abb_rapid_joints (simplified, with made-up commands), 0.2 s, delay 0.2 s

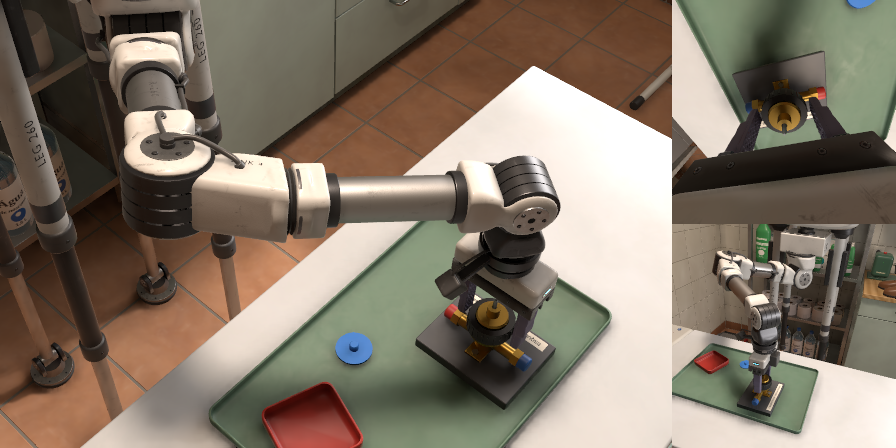R joints 42 104 -96 93 -77 84 140, 781 46 73, 0 -1 -100, -100 0 0, 67. Torso joints 606. Camera 1067 -566 1010, -43 48 -76, 74 67 1
MoveAbsJ [41.7,103.7,-95.7,93.3,-76.8,83.9,140.2], v10, fine, tool0;
g_MoveTo 67.5;
Set_torso [605.8];

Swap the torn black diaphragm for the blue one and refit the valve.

MoveAbsJ [41.6,104.2,-96.2,93.3,-76.3,83.5,147.0], v10, fine, tool0;
g_MoveTo 27.5;
